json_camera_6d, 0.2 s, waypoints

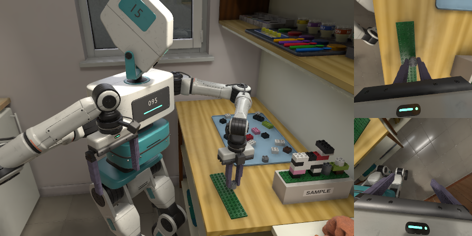R -175 178 793, 2 89 45, -64 36 -68, 128. L 224 260 1061, 2 89 46, 96 -15 24, 29. Base. Camera 775, -2 -89 -45
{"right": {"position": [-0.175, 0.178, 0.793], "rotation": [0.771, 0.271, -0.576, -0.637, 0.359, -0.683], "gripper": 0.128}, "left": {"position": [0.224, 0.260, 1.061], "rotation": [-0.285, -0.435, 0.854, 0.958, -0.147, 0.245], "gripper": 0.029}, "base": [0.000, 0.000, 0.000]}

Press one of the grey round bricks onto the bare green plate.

{"right": {"position": [-0.175, 0.178, 0.793], "rotation": [0.771, 0.272, -0.576, -0.637, 0.360, -0.682], "gripper": 0.128}, "left": {"position": [0.213, 0.282, 1.033], "rotation": [-0.209, -0.438, 0.874, 0.978, -0.109, 0.179], "gripper": 0.020}, "base": [0.000, 0.000, 0.000]}
